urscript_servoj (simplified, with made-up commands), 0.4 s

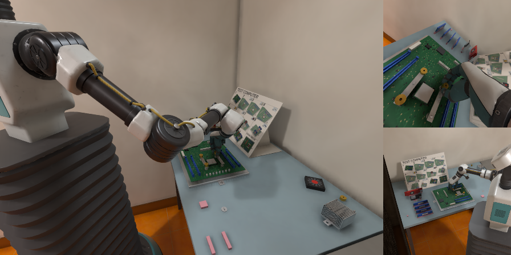R joints 3 50 84 80 -65 -55, 416 -451 56, 1 2 -100, 72 69 2, 9, tips 14 35 124, 24 59 126, 6 59 125, -10 40 65, -21 39 59. Torso joints 424. Base. Camera -276 -680 510, 81 42 -41, 43 -90 -6
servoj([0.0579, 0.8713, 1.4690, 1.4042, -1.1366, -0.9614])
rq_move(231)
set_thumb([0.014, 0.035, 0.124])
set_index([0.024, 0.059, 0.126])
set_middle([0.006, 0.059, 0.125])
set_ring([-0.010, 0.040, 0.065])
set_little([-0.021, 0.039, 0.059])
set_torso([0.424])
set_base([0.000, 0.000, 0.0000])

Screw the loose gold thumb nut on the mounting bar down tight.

servoj([-0.1828, 0.8439, 1.7333, 0.8370, -0.8145, -0.0178])
rq_move(255)
set_thumb([0.016, 0.049, 0.120])
set_index([0.022, 0.050, 0.123])
set_middle([0.006, 0.050, 0.122])
set_ring([-0.010, 0.040, 0.061])
set_little([-0.020, 0.040, 0.055])
set_base([0.000, 0.000, -0.0004])
